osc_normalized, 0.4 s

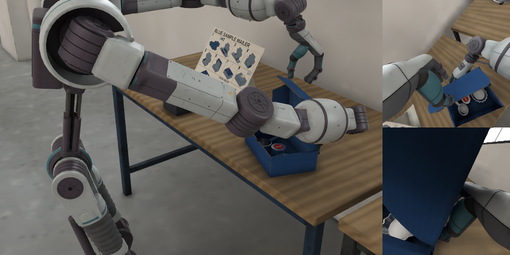R 784 -18 846, -26 26 -93, 9 97 24, 100, tips 21 -2 153, 30 118 155, 6 118 154. L 745 14 1113, -28 0 -96, -96 2 28, 54, tips 21 -21 153, 30 -95 154, 6 -95 155. Base. Camera -28 -1406 1741, 22 86 -47, 97 -26 -2

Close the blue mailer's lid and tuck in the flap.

[0.000, 0.000, 0.000, 0.000, 0.000, 0.000, -0.67, 0.000, 0.000, 0.000, 0.000, 0.000, 0.000, 0.000, 0.000, 0.000, 0.035, -0.001, -0.202, 0.009, 0.234, -0.013, 0.14, 0.000, -0.002, 0.000, 0.000, 0.001, 0.000, 0.000, 0.009, 0.000, 0.000, 0.000, 0.000]
